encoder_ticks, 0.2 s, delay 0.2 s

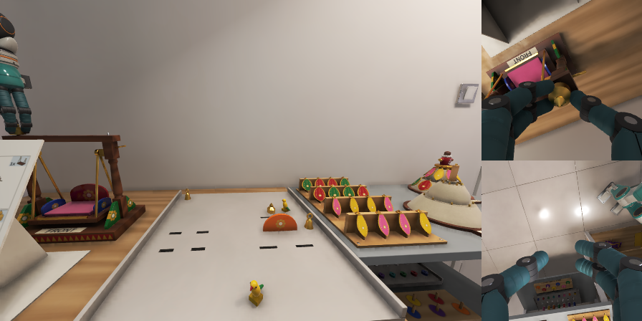R joints 5 146 -4 104 -35 71 56, 363 -407 328, 1 1 -100, -65 76 0, 29, tips 0 -24 145, 12 23 146, -12 23 147. L joints 69 137 -95 65 -53 84 49, 53 775 287, 0 0 -100, -33 94 0, 16, tips 0 17 144, 12 -16 146, -12 -16 146. Torso joints 477. Base. Head 46 11. Camera 173 67 286, 68 70 -20, 72 -70 0
2100,3708,2006,3229,1648,2851,2683,29,0,-24,145,12,23,146,-12,23,147,2829,3612,971,2785,1449,3009,2604,16,0,17,144,12,-16,146,-12,-16,146,477,0,0,2048,2569,2179

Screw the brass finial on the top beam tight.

2100,3708,2006,3230,1648,2851,2683,30,0,-24,146,12,23,146,-12,23,147,2921,3614,963,2787,1373,3043,2001,1,0,0,137,12,-1,140,-12,-3,141,477,0,0,2048,2567,2179
